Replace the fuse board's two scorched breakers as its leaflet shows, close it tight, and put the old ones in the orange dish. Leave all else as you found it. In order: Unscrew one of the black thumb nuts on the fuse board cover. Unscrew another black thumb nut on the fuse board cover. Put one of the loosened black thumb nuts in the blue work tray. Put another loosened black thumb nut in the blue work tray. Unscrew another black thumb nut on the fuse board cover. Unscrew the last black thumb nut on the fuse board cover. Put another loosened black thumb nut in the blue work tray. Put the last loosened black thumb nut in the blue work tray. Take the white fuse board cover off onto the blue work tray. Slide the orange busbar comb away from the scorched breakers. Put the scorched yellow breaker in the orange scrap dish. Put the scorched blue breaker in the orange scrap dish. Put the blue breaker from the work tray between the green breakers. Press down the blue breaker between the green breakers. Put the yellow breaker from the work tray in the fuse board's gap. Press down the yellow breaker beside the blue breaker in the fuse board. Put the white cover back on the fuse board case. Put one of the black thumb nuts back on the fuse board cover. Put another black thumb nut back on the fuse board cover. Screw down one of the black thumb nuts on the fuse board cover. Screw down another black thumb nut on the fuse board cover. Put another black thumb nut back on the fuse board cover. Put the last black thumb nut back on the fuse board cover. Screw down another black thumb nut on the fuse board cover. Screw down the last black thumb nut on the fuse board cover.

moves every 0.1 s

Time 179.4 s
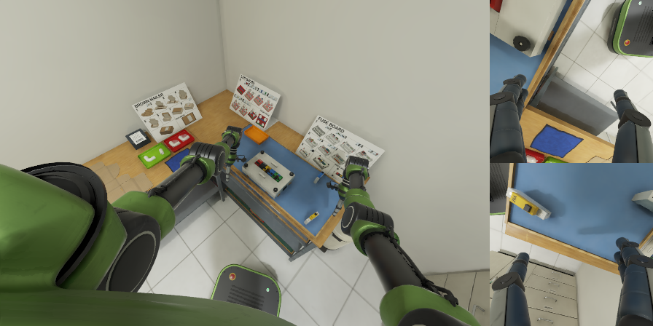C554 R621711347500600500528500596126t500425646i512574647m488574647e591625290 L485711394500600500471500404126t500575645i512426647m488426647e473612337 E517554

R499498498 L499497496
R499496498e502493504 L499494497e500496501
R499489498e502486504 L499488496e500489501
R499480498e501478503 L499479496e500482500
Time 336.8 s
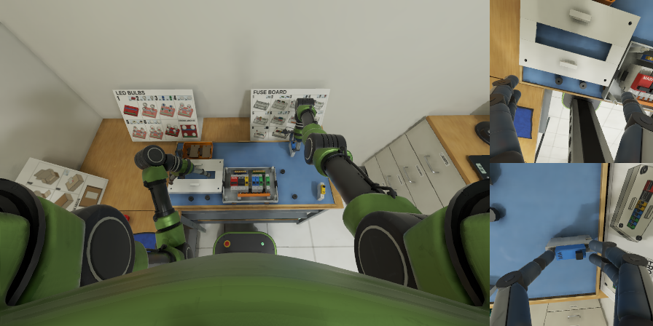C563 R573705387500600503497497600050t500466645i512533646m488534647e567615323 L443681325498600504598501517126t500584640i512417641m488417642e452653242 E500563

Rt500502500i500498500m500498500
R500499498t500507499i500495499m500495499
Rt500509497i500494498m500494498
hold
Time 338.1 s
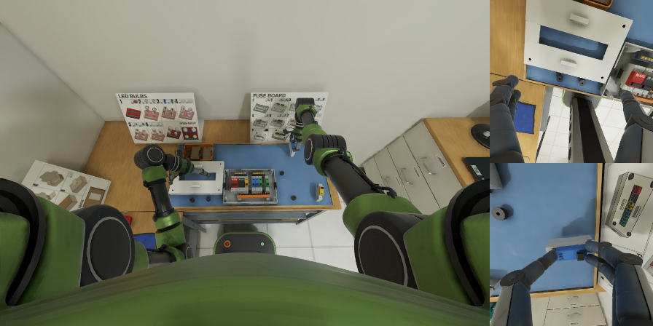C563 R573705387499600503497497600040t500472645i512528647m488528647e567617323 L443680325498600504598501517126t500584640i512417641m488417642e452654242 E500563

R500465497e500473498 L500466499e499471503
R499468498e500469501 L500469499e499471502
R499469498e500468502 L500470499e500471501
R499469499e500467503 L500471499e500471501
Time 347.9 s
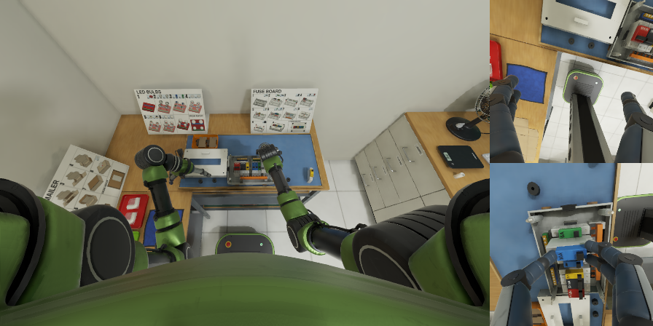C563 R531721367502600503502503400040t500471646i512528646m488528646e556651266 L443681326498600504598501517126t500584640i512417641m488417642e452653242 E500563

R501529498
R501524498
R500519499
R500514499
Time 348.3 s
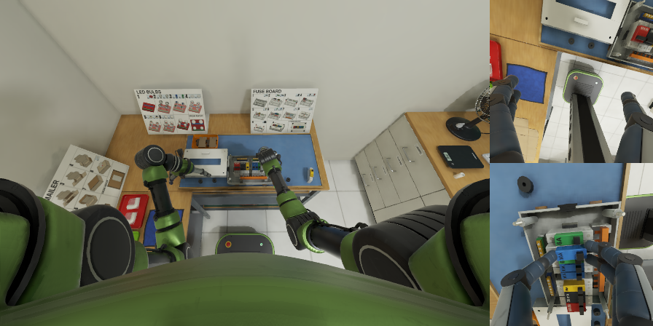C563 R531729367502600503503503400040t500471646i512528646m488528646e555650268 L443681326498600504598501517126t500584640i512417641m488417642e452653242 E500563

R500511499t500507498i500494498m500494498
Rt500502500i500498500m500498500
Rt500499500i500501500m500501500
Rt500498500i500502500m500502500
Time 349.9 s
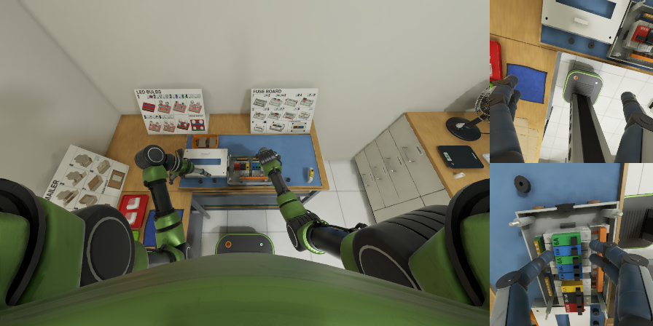C563 R531728365501600502503502400054t500464646i512535646m488535646e556651266 L443681326498600504598501517126t500584640i512417641m488417642e452653242 E500563

R501498480498500501500
R501500485
hold
hold
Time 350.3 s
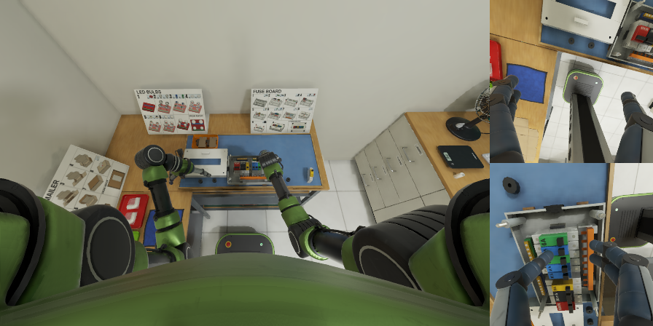C563 R531728360501600501503501400054t500464646i512535646m488535646e557652262 L443681326498600504598501517126t500584640i512417641m488417642e452653243 E500563

hold
hold
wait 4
R500501498
R500503498499501501500
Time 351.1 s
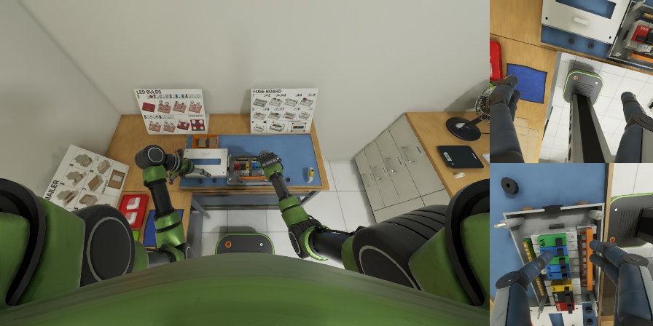C563 R531728360501600500503500400054t500464646i512535646m488535646e557652262 L443681326498600504598501517126t500584640i512417641m488417642e452653243 E500563

R500504498
R500504499
R500504499
R501504498
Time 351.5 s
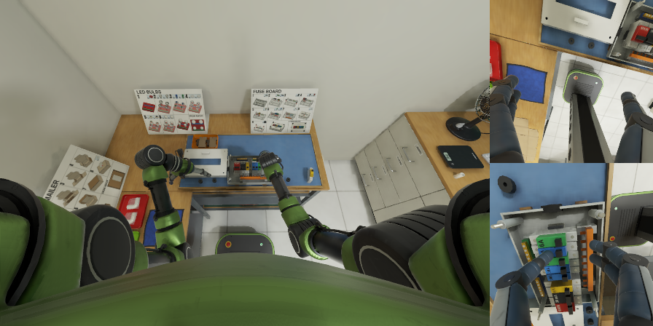C563 R531729360500600500502500400054t500464646i512535646m488535646e557652263 L443681326498600504598501517126t500584640i512417641m488417642e452653243 E500563

hold
hold
Rt500499500
hold
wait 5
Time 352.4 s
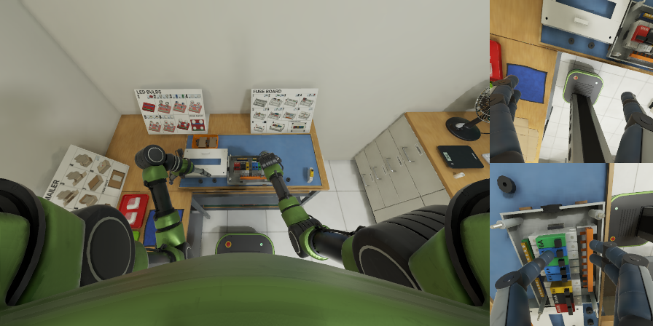C563 R531730360500600500502500400053t500465645i512535646m488535646e557652263 L443681326498600504598501517126t500584640i512417641m488417642e452653243 E500563

R502489498499501500500t500498500
R505477498499506500500t500498501
R515473499499520500500
R527478498500535500500t500501500
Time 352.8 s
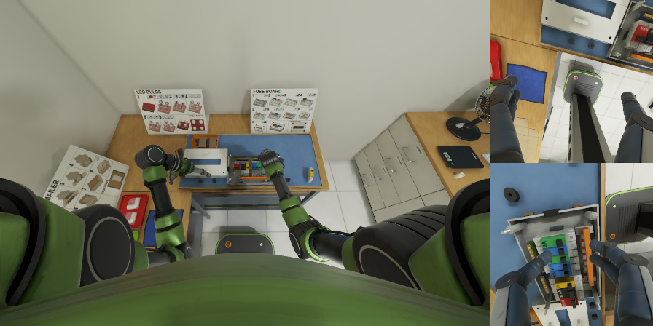C563 R533724359500600499491499400055t500463646i512535646m488535646e557652261 L443681326498600504598501517126t500584640i512417641m488417642e452653242 E500563

R536488497500547500500
R541494498500553499500
R543498498500556499500
R544499499500557499500
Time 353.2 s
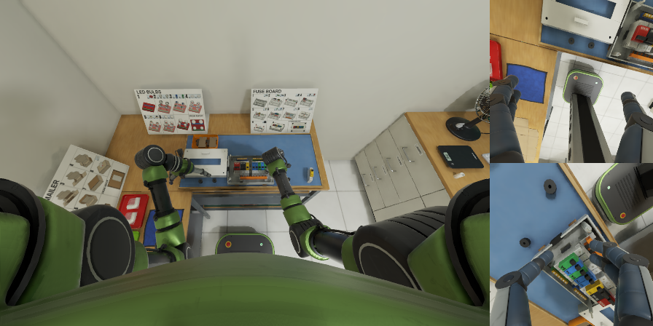C563 R546722359499600499440499420054t500464645i512535646m488535646e557652263 L443681326498600504598501517126t500584640i512417641m488417642e452653243 E500563

R544500498500558499500
R544500498499557499500
R544499498499557499500
R544499497499557499500
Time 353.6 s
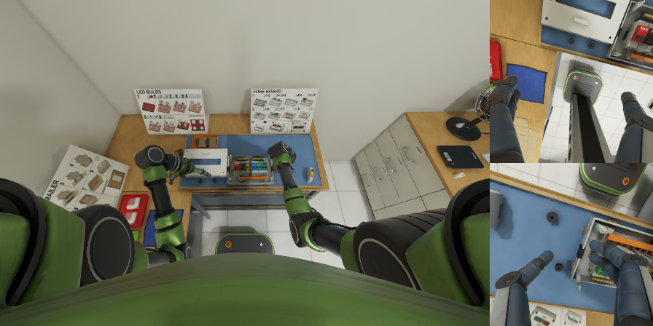C563 R559722359498600500405498469054t500464645i512535646m488535646e557650269 L443681326498600504598501517126t500584640i512417641m488417642e452653242 E500563

R544499497500557499500
R544500497500557500500
R544501497500557500500
R544502497499557500500
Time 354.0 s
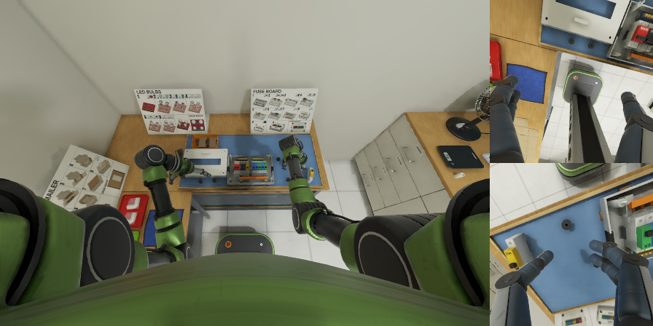C563 R573723358498600501405498530054t500464645i512535646m488535646e560648277 L443681326498600504598501517126t500584640i512417641m488417642e452653242 E500563

R544503497499557500500
R544504497499557500500
R544505497500557500500
R543506497500557500500
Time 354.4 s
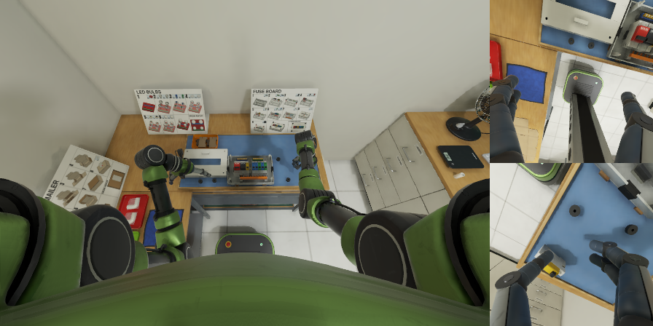C563 R586724358498600502439497579054t500464645i512535646m488535646e565644287 L443681326498600504598501517126t500584640i512417641m488417642e452653242 E500563

R543507497500556500500
R543507497500556499500
R541507496500553499500
R537506496500548499500
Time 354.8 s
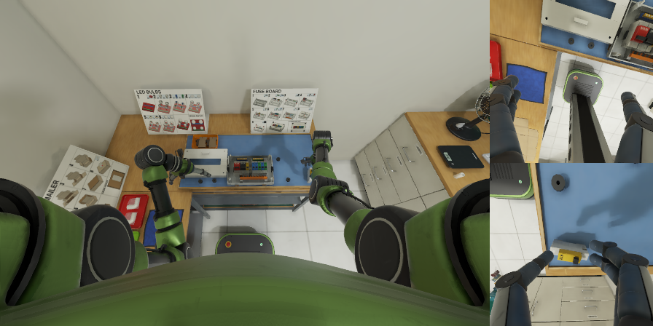C563 R599727358500600503494497600054t500464645i512535646m488535646e574639296 L443681326498600504598501517126t500584640i512417641m488417642e452653242 E500563

R526504497500534500500
hold
hold
R501499498
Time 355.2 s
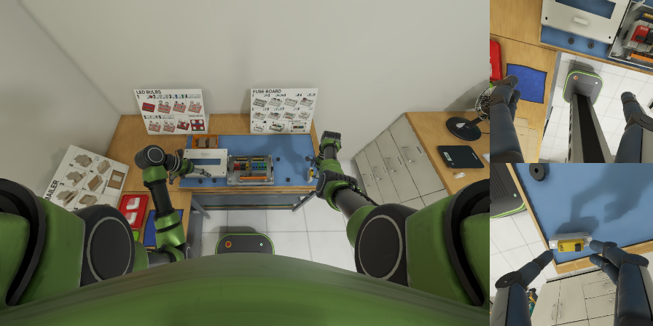C563 R604728357501600503517497599054t500464645i512535646m488535646e579635299 L443681325498600504598501517126t500584640i512417641m488417642e452653242 E500563

hold
hold
hold
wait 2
R499507499501501500500t500501500i500499500m500499500
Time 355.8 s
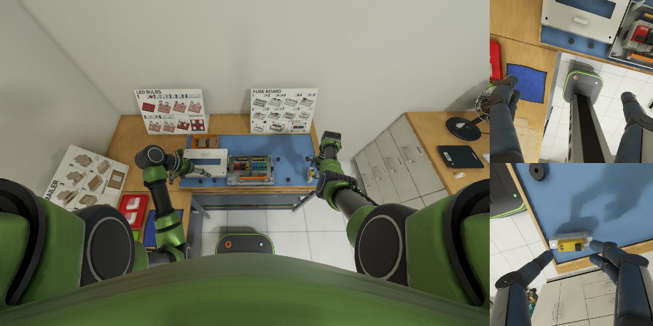C563 R604728357501600503517497599054t500464645i512535646m488535646e580635299 L443681326498600504598501517126t500584640i512417641m488417642e452653242 E500563

R498514499501501499500
R498518500
R498516500
R499511499
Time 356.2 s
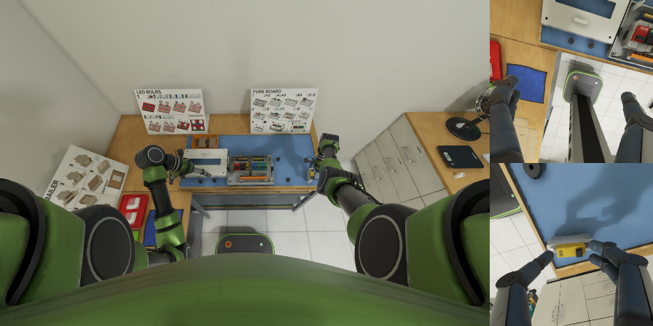C563 R604733358501600503518496598052t500465645i512534646m488534646e581633303 L443681326498600504598501517126t500584640i512417641m488417642e452653242 E500563

hold
hold
Rt500504500i500496500m500496500
Rt500511500i500489500m500489500
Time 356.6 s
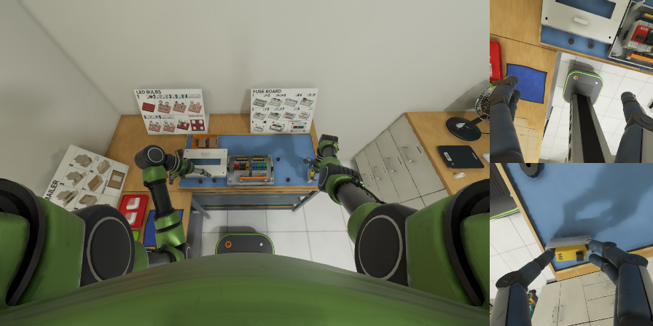C563 R604734357502600503518496598051t500466645i512533646m488533646e581632304 L443681325498600504598501517126t500584640i512417641m488417642e452653242 E500563

R499498499500501500500t500503500i500498500m500497500
Ri500498500m500498500
Rt500504499i500498499m500498499
Rt500509498i500494499m500494499
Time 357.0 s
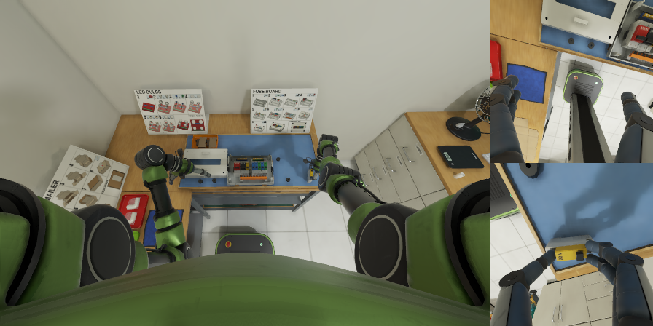C563 R604734357502600503518496598043t500469646i512529646m488529647e581632304 L443681326498600504598501517126t500584640i512417641m488417642e452653242 E500563

Rt500513497i500491498m500491498
Rt500511497
Ri500491498m500491498
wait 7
R499496498
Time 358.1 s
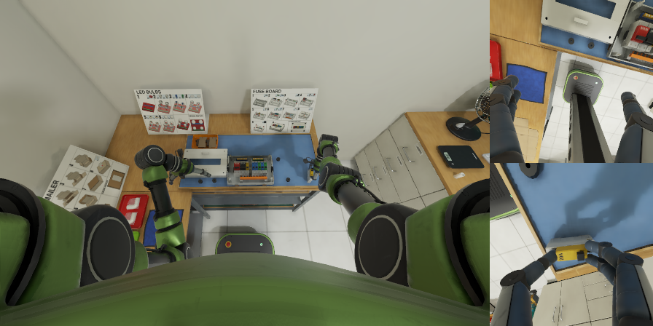C563 R604734357502600503518496598040t500472645i512529646m488528646e581632304 L443681325498600504598501517126t500584640i512417641m488417642e452653242 E500563

R499493498
R499489498
R499486499500498500500
R499478499500492500500
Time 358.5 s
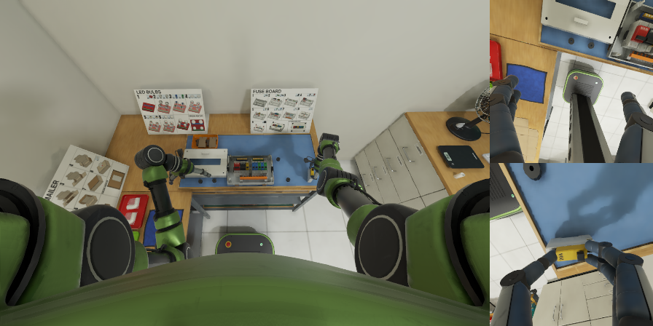C563 R603731357501600503517496598040t500472645i512529646m488528646e580634301 L443681325498600504598501517126t500584640i512417641m488417642e452653242 E500563

R499470499501483500500
R499468498500470500500
R499468498500458500500
R499470498500451500500
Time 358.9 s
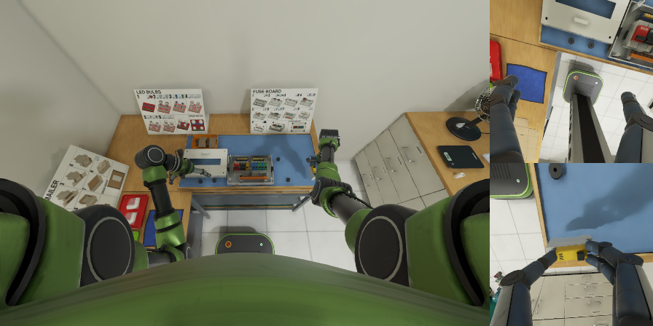C563 R603722358500600504485496599040t500472645i512529646m488528646e576639295 L443681326498600504598501517126t500584640i512417641m488417642e452653242 E500563

R499471498500448499500
R494473499500446499500
R487476499499446499500
R473481501499446499500
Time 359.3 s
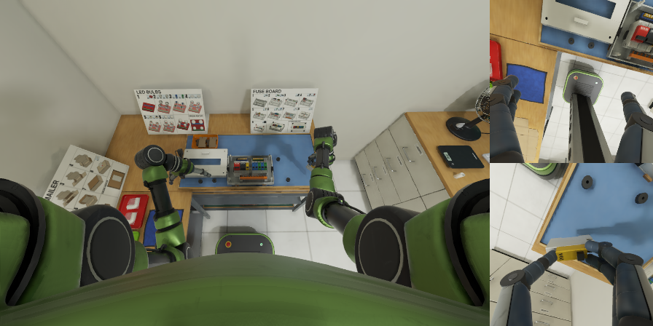C563 R601714358498600504434496575040t500472645i512529646m488528646e571644287 L443681326498600504598501517126t500584640i512417641m488417642e452653242 E500563

R458487502499446499500
R445491504499447498500
R437495505499448498500
R433496506500449498500
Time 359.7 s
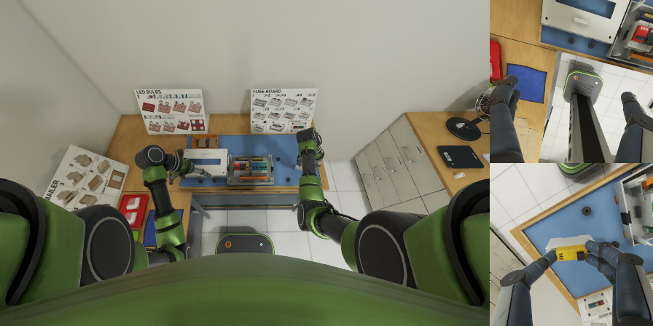C563 R585711359498600501404498527040t500472645i512529646m488528646e564648278 L443681326498600504598501517126t500584640i512417641m488417642e452653242 E500563

R431497506500449499500
R431497506500449499500
R431497506500449499500
R431497506501449500500
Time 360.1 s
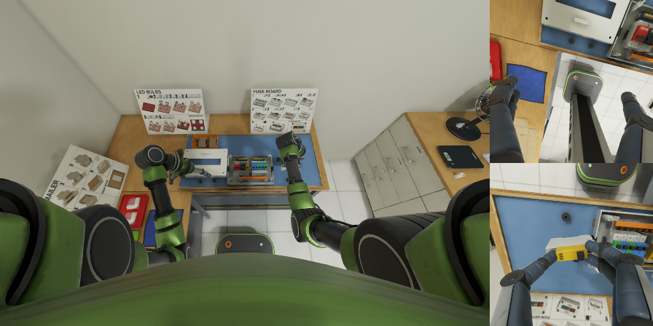C563 R564711361499600500404499473040t500472645i512529646m488528646e559650272 L443681326498600504598501517126t500584640i512417641m488417642e452653242 E500563

R431498505501449500500
R431497506501449500500
R431498506501449500500
R431497506501449500500
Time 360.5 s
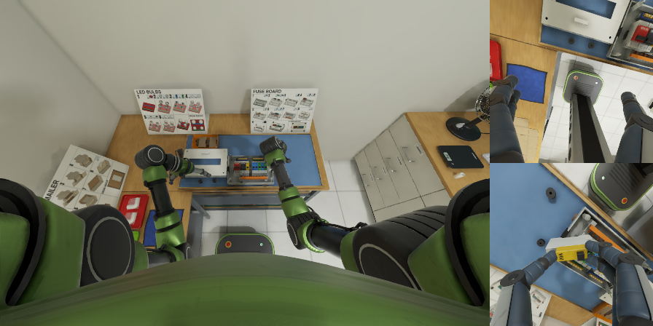C563 R542710363500600500432500426040t500472645i512529646m488528646e556650268 L443681326498600504598501517126t500584640i512417641m488417642e452653242 E500563

R431497506501449500500
R431497506501449500500
R434499506502450500500
R444505505502458501500
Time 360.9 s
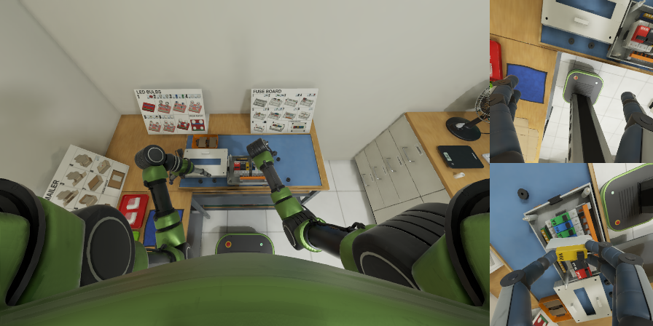C563 R521710365502600501480501402040t500472645i512529646m488528646e553650268 L443681326498600504598501517126t500584640i512417641m488417642e452653242 E500563

R459512504501469501500
R475512502501482502500
R488508501500491502500
hold
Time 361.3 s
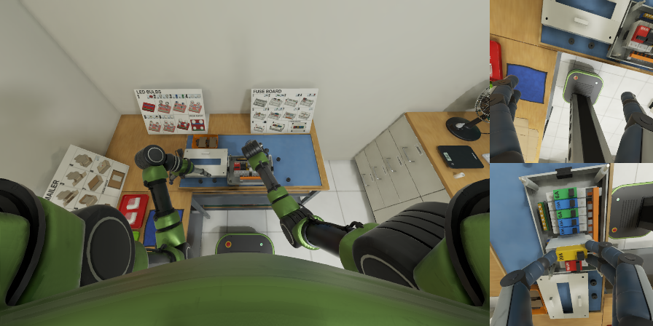C563 R513713366500600501502501400040t500472645i512529646m488528646e551650270 L443681326498600504598501517126t500584640i512417641m488417642e452653242 E500563

hold
hold
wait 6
R501500499
hold
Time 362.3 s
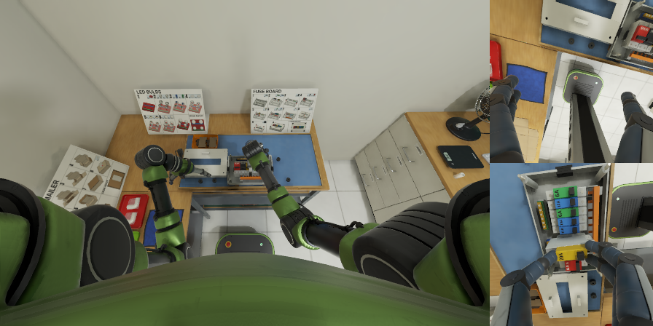C563 R513714366500600501502501400040t500472645i512529646m488528646e551650270 L443681326498600504598501517126t500584640i512417641m488417642e452653242 E500563

hold
hold
hold
R501503500500500499500
R501507500
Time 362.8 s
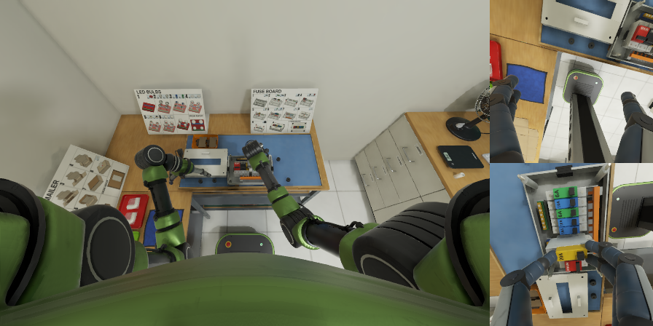C563 R513714366500600501502501400040t500472645i512529646m488528646e551650270 L443681326498600504598501517126t500584640i512417641m488417642e452653242 E500563

R501513500499500498500
R501517500
R501521500
R501525499
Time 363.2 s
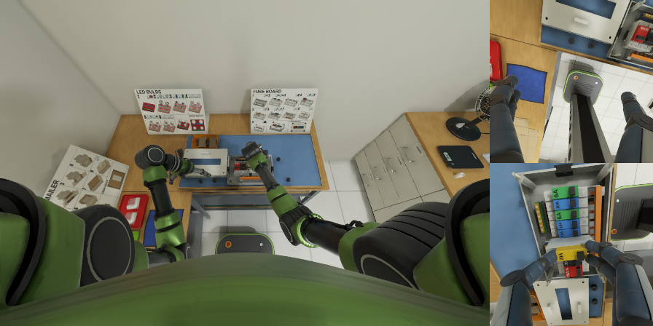C563 R513719366502600500502500400040t500472645i512529646m488528646e550649272 L443681326498600504598501517126t500584640i512417641m488417642e452653242 E500563

R501528499
R501529498
R500525499
R501520499
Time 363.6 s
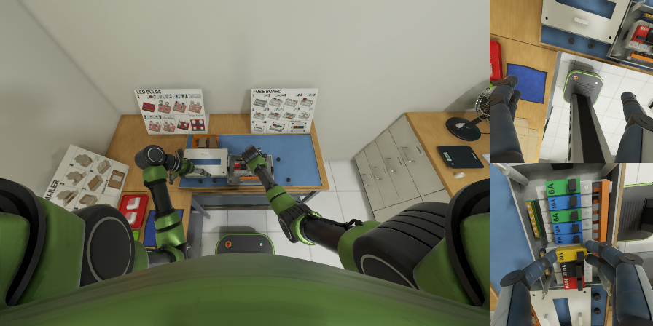C563 R513728366502600500502500400040t500472645i512529646m488528646e549648274 L443681326498600504598501517126t500584640i512417641m488417642e452653242 E500563

R500514499
R501511499t500507499i500493499m500493499
Rt500502500i500497500m500497500
Rt500499500i500501500m500501500
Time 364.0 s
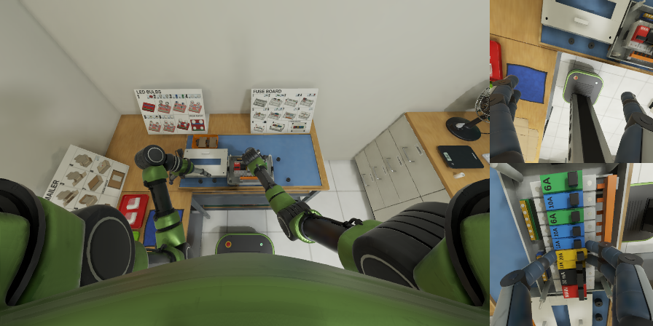C563 R513732366502600500502500400041t500471645i512529647m488528647e548648275 L443681326498600504598501517126t500584640i512417641m488417642e452653242 E500563

R501501499t500498500i500502500m500502500
Rt500497500i500504500m500504500
Rt500496500i500504500m500504500
Rt500496500i500504500m500504500
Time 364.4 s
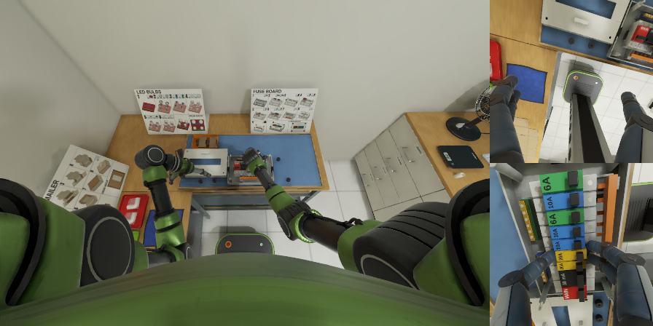C563 R513733366502600500502500400047t500468645i512532647m488532647e548648275 L443681326498600504598501517126t500584640i512417641m488417642e452653242 E500563

Rt500497500
Rt500498500m500502500
hold
R500498499t500499500
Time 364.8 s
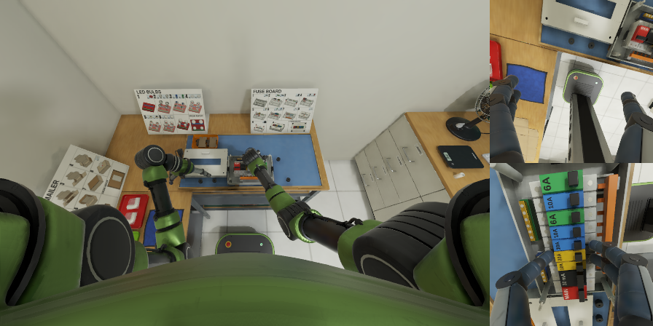C563 R513733366502600500502500400053t500465645i512534647m488534647e548648275 L443681326498600504598501517126t500584640i512417641m488417642e452653242 E500563

R500492499
R500486497
R501484491
R501487485500500501500
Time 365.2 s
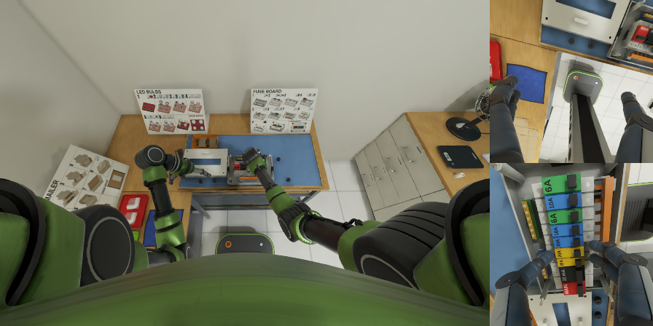C563 R513730366502600500502500400053t500464645i512534647m488535647e549648273 L443681326498600504598501517126t500584640i512417641m488417642e452653242 E500563

R501493480
R501498479500499501500
R501500484
hold
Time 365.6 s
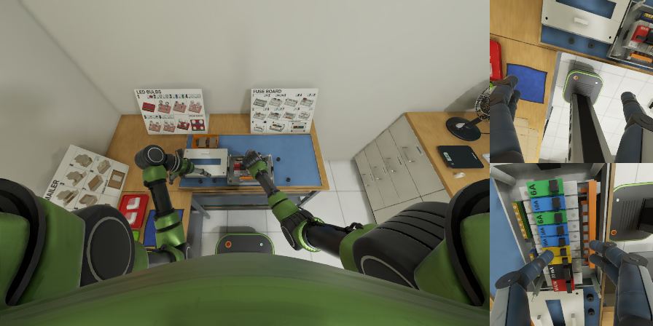C563 R513728360501600500502500400053t500464645i512534647m488535647e551650268 L443681326498600504598501517126t500584640i512417641m488417642e452653243 E500563

hold
hold
hold
hold
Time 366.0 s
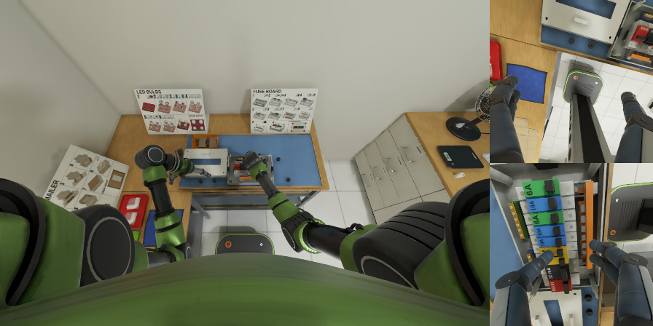C563 R513728359501600500503500400053t500464645i512534647m488535647e552650267 L443681326498600504598501517126t500584640i512417641m488417642e452653242 E500563

hold
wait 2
R501501499
R500502499500501501500
R500503499
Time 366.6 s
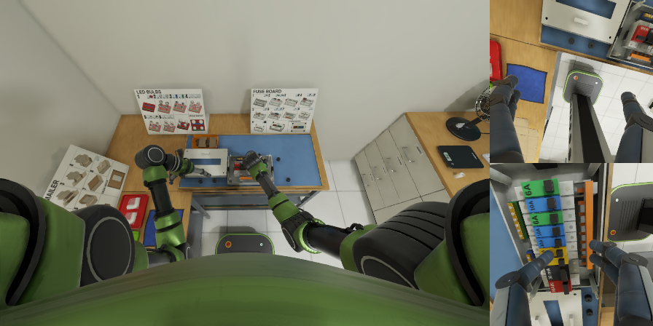C563 R513729359500600500502500400053t500464645i512534647m488535647e552650267 L443681326498600504598501517126t500584640i512417641m488417642e452653242 E500563

R500503499
R501503499
R501503499
hold
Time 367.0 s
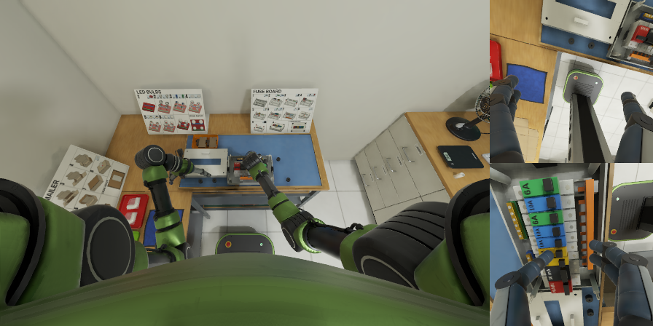C563 R513729360500600501502501400053t500464645i512534647m488535647e552650267 L443681326498600504598501517126t500584640i512417641m488417642e452653243 E500563

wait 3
Rt500498501
hold
hold
Rt500497501
hold
hold
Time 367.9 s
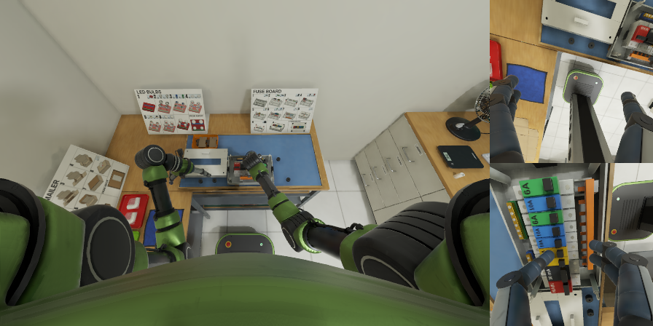C563 R513729360500600501502501400052t500465646i512534647m488535647e552650268 L443681326498600504598501517126t500584640i512417641m488417642e452653243 E500563

R500491496499503500500t500496501 L498506504504509506500
R499482491499508500500t500493500i500504500m500504500 L496512509507518512500
R495480478499522500500t500486499i500512500m500512500 L493519513511528517500
R492486465499536500500t500482499i500520500m500520500 L491521514512534520500
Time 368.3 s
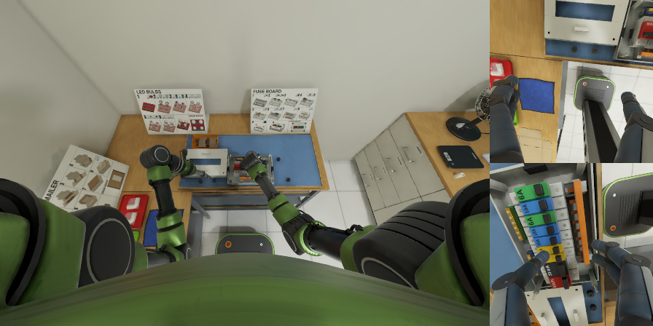C563 R513725356500600500490500401070t500455646i512542647m488542647e552651265 L441685329488598513599512499126t500584640i512417641m488417642e452653242 E500563

R489493455500547500500t500483500i500519500m500519500 L489523514513540521500
R489498451500552499500 L488523514512544521500
R488499450500554499500t500495500 L487523515511549520500
R488500450500555499500 L486523516509552519500
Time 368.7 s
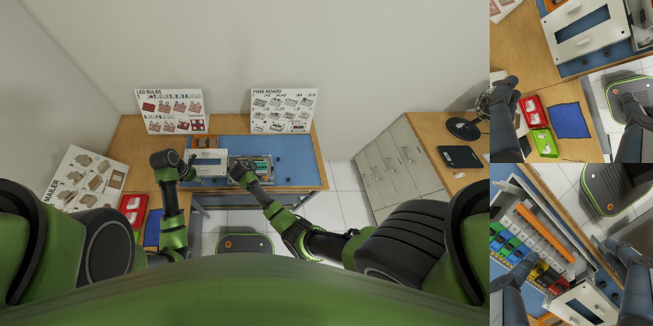C563 R509725341499600500440499420099t500441646i512557647m488557647e552651261 L437692335477591534583536458126t500584640i512417641m488417642e452653241 E500563

R488500449500556499500i500501500 L485524516507556517500
R488501449499555499500 L484524516505559515500
R489500451499552499500 L483523516502561513500
R491500456499546499500 L483523517498562512500
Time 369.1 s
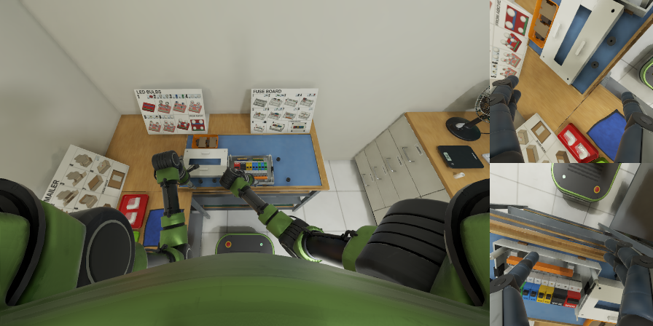C563 R505725326499600500406500466100t500441646i512558647m488557647e550651260 L432700340489586549537550421126t500584640i512417641m488417642e452653242 E500563

R494500469499533499500 L483523517493563511500
R497500482 L483523518489563510500
L484522519483562510500
L484522519480560511500
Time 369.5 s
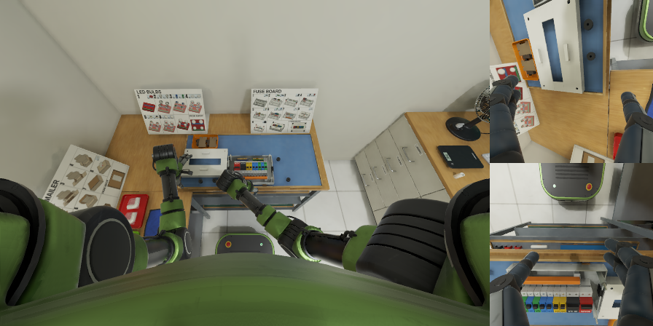C563 R504725320500600500401500488100t500441646i512558647m488557647e549651260 L427707346510592539473540412126t500584640i512417641m488417642e449652254 E500563

L486521519479558513500
L486521519480556514500
L488520517482552515500
L489518515486547515500
